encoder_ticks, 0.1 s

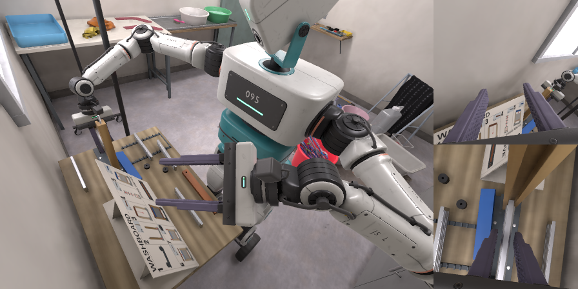R joints 92 71 -113 83 109 -65 100, 455 -424 156, 2 26 -97, 100 -8 0, 28. L joints 77 63 -58 127 86 -43 46, 479 67 499, 52 -77 -38, -56 -64 52, 62. Torso joints 392. Base. Camera 596 261 832, -55 -44 -71, -71 69 13
3092,2851,763,2992,3289,1305,3188,28,2924,2764,1390,3498,3029,1562,2576,62,392,0,0,2048

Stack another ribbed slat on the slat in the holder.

3136,2872,789,3017,3278,1240,3212,28,2924,2764,1390,3499,3029,1562,2576,62,392,0,0,2048
